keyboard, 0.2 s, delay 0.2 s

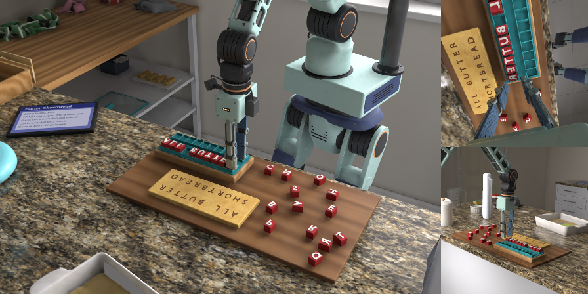R 25 707 1033, 0 100 0, 48 0 88, 34. Base. Camera 785, -1 55 83, 100 2 0

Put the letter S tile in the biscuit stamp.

> d45 f3 s23 q10
